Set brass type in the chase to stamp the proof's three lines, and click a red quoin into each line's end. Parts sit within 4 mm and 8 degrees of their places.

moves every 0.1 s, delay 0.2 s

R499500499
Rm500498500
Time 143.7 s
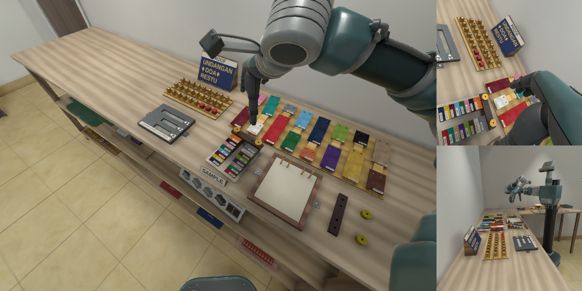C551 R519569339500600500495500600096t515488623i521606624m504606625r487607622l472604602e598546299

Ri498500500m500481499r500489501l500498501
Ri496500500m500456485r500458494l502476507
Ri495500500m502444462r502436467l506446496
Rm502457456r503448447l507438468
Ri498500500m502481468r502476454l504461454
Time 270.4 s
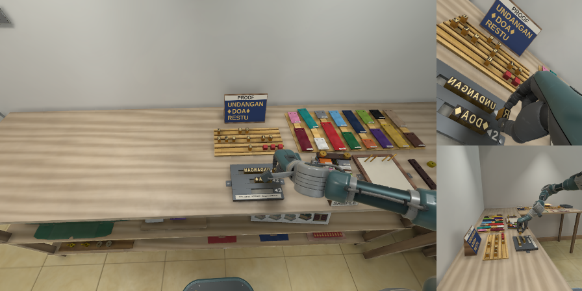C551 R552645338499599517498483599006t515533624i516561625m507545562r490542556l478541551e620573263

R495506482501500500500
R497504492
hold
hold
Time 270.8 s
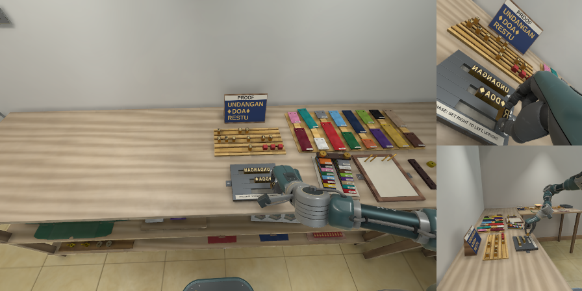C551 R549647325499598520497480598006t515533624i516561625m507545562r490542556l478541551e621574259

hold
R500504499
R500508499
R500509499e498501503
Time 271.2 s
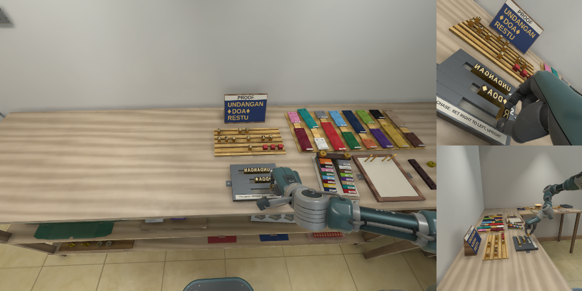C551 R549648325499598520497480598006t515533624i516561625m507545562r490542556l478541551e621575259

R500507499
R500505499501500500500
R500504498
hold
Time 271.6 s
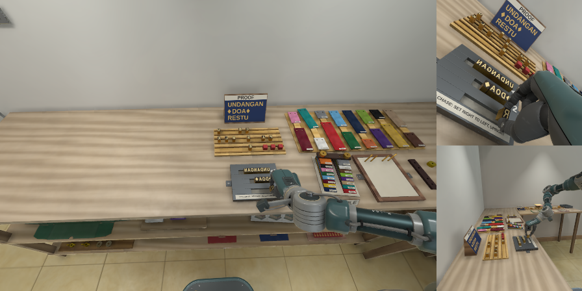C551 R549651325499598521497479598006t515533624i516561625m507545562r490542556l478541551e620575259

R500501498
R500502500496500499500
R501503502492501499500
R501503504488501499500
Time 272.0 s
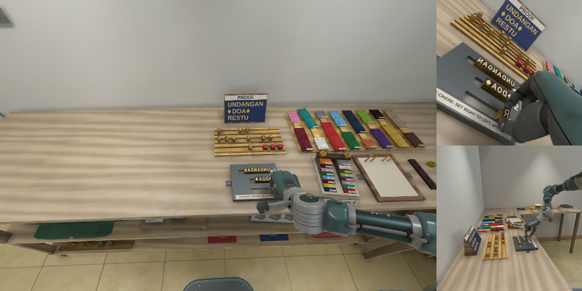C551 R549652325500598519497481598005t515533624i516561625m507545562r490542556l478541551e620576260

R500502504486500499500
R499500503490499500500
hold
hold
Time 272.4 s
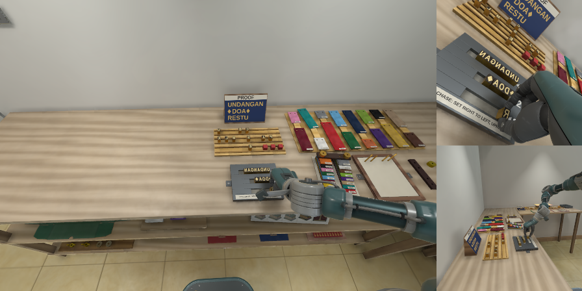C551 R550654326500600502497498600005t515533624i516561625m507545562r490542556l478541551e619575263

hold
R499500499t501509497i501491497r500501500
R499501499t500503499i500497499
Rt500499500i500501500r500499500
Rt500499500i500501500r500499500
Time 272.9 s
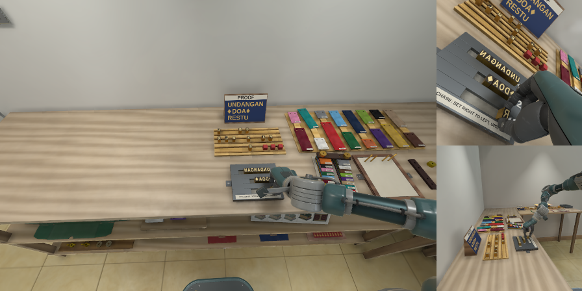C551 R550654326500600502497498600006t515533624i516561625m507545562r490542556l478541551e619575263

R499496499t500498500i500502500
R499492499t500498500i500502500
R499488499t500496500i500504500
R499486500i500503500m500499503r500499502l500499501
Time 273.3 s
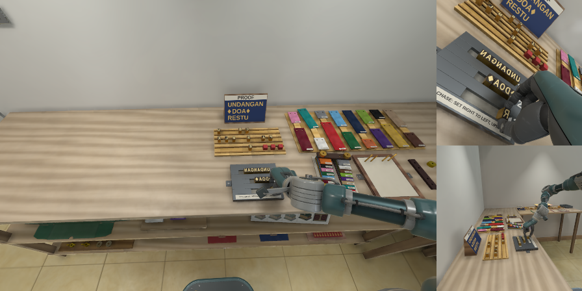C551 R550653326500600502497498600009t515530624i516563625m507545562r490541556l478541551e619574263

R497485506m500498507r500499504l500499503
R494486514m500499508r500499507l501497504
R490491528m499499507l501499505
R486496541m499500505r500500504e486507529
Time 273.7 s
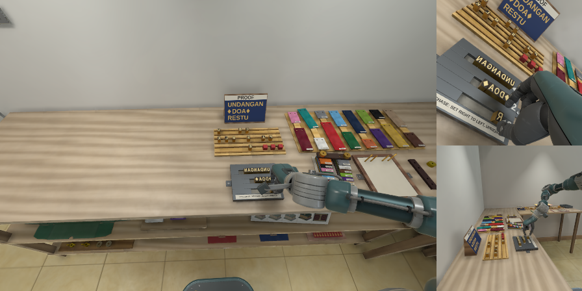C551 R549647328500600502497498600013t515527624i516567625m507543567r490540559l478540553e619573264

R483499548499499500500m500500502r500501503l500500503e481510534
R483499549m500500502r500500502e479509534
R483499549500499500500r500500502l500500502
R483499548
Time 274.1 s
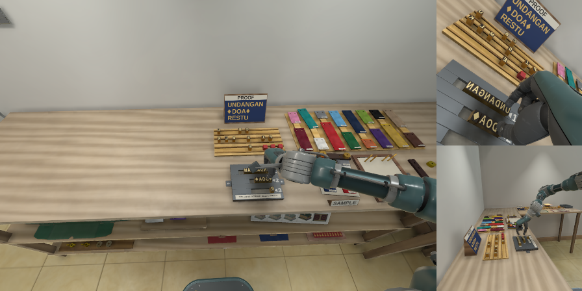C551 R544646342500600501496499600013t515527624i516567625m506543573r490540564l479539557e614576274

R484500545m500501501
R486501539500499500500
R490501528
R494500517
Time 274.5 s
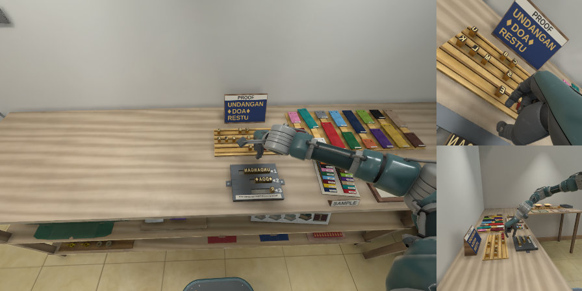C551 R538646363500600500495500600013t515527624i516567625m506543574r490540566l478539559e604580287

R497500507
hold
hold
hold
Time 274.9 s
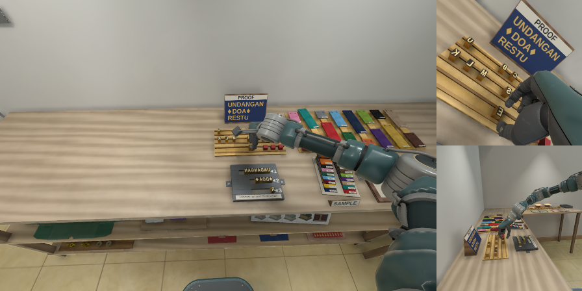C551 R535646371500600500494500600014t515527624i516567625m506544574r490540566l478539559e598581292

hold
hold
R500500499
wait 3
R499506503
R499512506
R498515505
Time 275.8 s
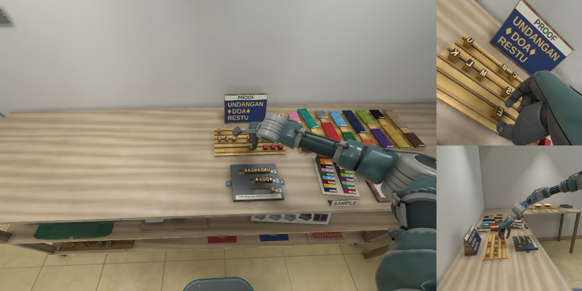C551 R535647372500600500495500600014t515527624i516567625m506544574r490540566l478539559e598582292

R498513502e496503502
R499508500
hold
hold
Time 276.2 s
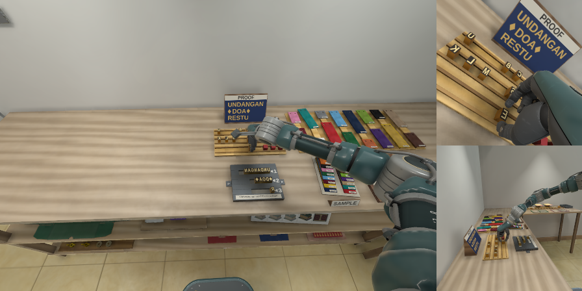C551 R535653374500600500494500600014t515527624i516567625m506544574r490540566l478539559e596584293

hold
Rt500505500i500495500
R499500499
Rt500505500i500495500
Rt500505500i500495500
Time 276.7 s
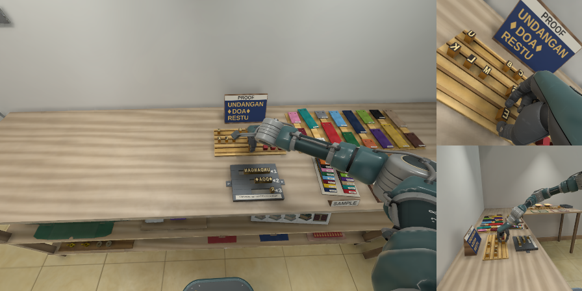C551 R535653374500600500494500600011t515529625i516565626m506544574r490540566l478539559e596584293

Rt500501500i500499500
Rt501505498i501495498m500500499r500500499
R500496499t501509497i501491497m500500497r500500497l501500498
R500492499t501511496i501488496
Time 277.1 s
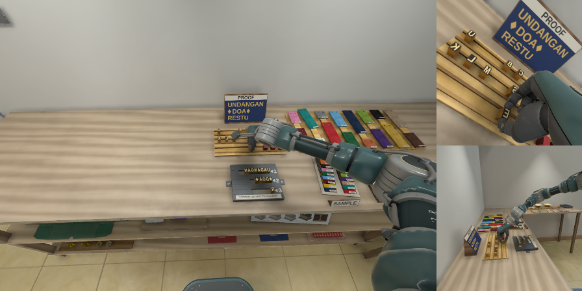C551 R535653374500600500494500600007t515531625i515562626m506544574r490540566l478539559e596584293

R499487499i501489497m500500497r500500497l501501497
R499486498t501511497m500500497r500500497
R500486492501500500500m500500497l500500498
R502488483502500500500m500500497r500500497l500500498
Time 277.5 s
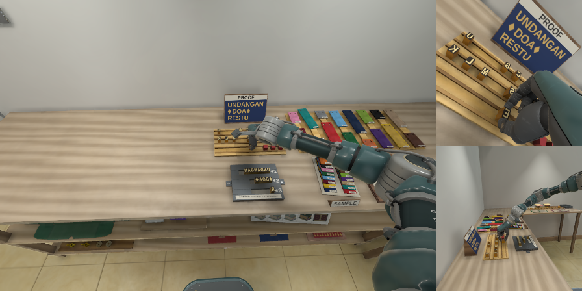C551 R535650374500600501494499600005t515532624i515561625m506544571r490540563l479540556e597582293

R506491468504500500500
R509495454505501500500m500500497r500501497l500501498
R511498446506501500500e528495466
R511499444506501500500m500500497r500501498l500501498e527492465
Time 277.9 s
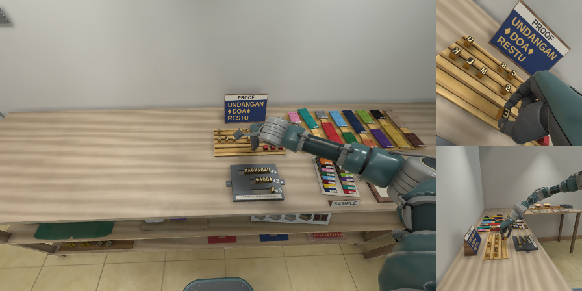C551 R537645364500600505495495600005t515533624i515561625m507544568r490540560l479540554e605581285

R510500444506501500500
R510500444506501500500m500500497r500501498l500501498
R510501449505500500500
R508503455504500500500
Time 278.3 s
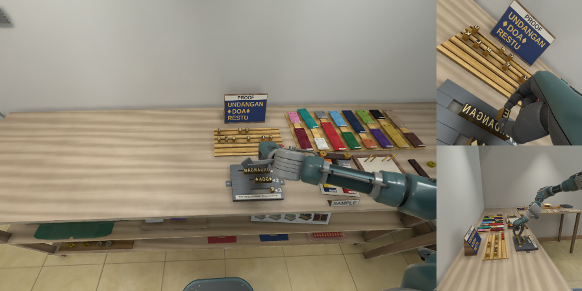C551 R542645342500599514496486599005t515533624i515561625m507544565r490541557l478541552e615578270

R505505468503500500500m500501499r499501499
R503506480502500500500
R501504491
hold
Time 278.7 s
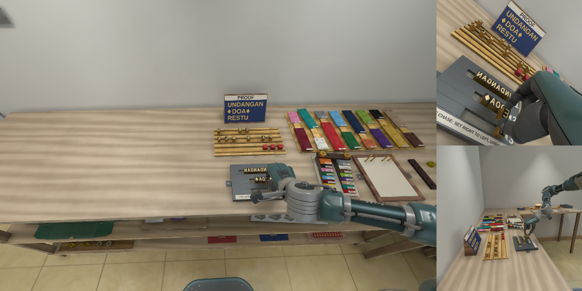C551 R545647326500598520497480598005t515533624i515561625m507545563r490542556l478542551e619577261

R499500499
hold
hold
R500503499501499500500
R500507499502498500500
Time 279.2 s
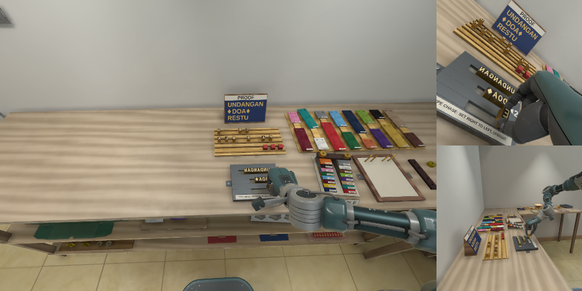C551 R546648325500598520497480598006t515533624i515561625m507545562r490543556l478542551e619577261

R500509498502498500500
R500508498
R500505499
R500503500
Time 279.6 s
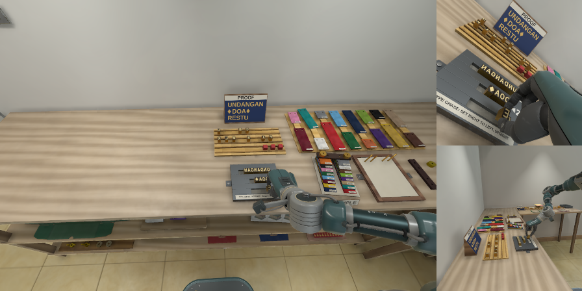C551 R546650325499598522495478597006t515533624i515561625m507545562r490543556l478542551e619577260

R500502499
R500501498
R500502499496500500500
R500503501492500500500
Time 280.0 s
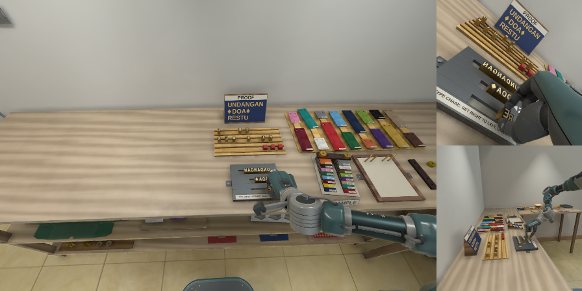C551 R546652325499597522494478597006t515533624i515561625m507545562r490543556l478542551e619578260

R500503504488500500500
R500502504486500499500
R500500503490500499500
hold
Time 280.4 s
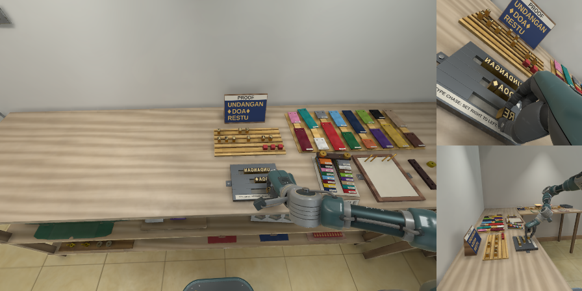C551 R547654325499599512494488599006t515533624i515561625m507545562r490543556l478542551e619577261

Rt500510497i502488496
hold
R499500499
Rt500509498i502490497
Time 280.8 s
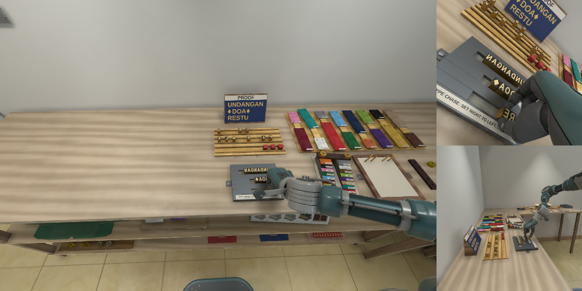C551 R547654326500600503494497600006t515533624i515561625m507545562r490543556l478542551e618577263

Rt500504499i501496499
R499500499t501500500i500501500
Rt500499500
Rt500498500i499502500
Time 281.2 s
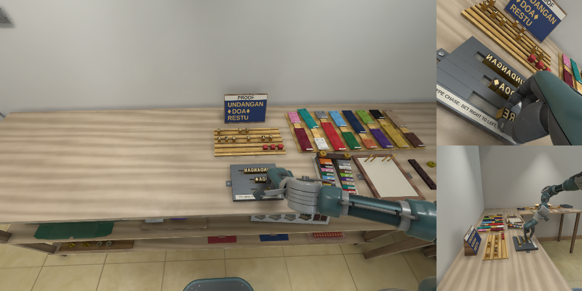C551 R547654326500600503494497600006t515532624i516561625m507545562r490543556l478542551e618577263

R499497499t500498500i500502500
R499494499t500496500i500504500
R499489499t500497500i500503500m500500502r500499502l500499501e503491500
R499486499m500498507r500499504l500498504
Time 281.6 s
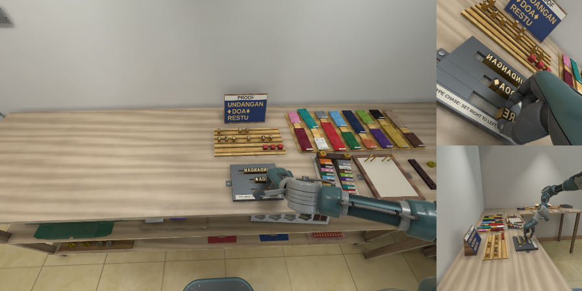C551 R547654326500600503494497600010t515530624i515564626m507545562r490543556l478542551e618577263

R499484505m500498507r501497505l501497504
R497485512m500499507r500499506l501499505
R493489526m499501504
R490495540m499501503r500500504l500500503
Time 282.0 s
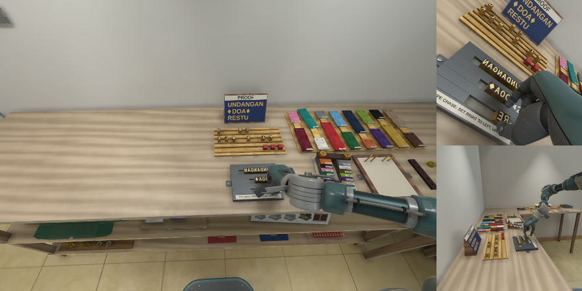C551 R547649326500600503494497600013t515527624i515567626m507543568r490541559l478540554e619574264

R489499548499500500500m500500502
R488499551m500500502r500500502l500500502
R488499551m500500502e478506533
R488499551500500500500r500500501l501500501
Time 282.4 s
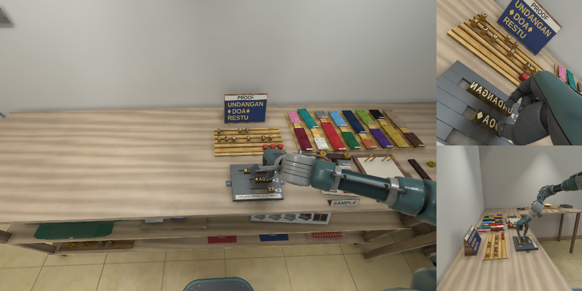C551 R543646344500600502494498600013t515527624i515567626m506544572r490540565l478539558e612578276

R488500551m500500501
R488500551500501500500
R489500547
R490500542500500499500
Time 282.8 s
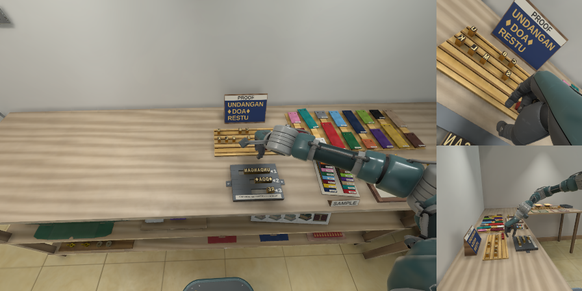C551 R538646366499600501494499600013t515527624i515567626m506544574r490540566l479539559e601581289

R493501531e479499520
R495500520
R498500508
R498500501
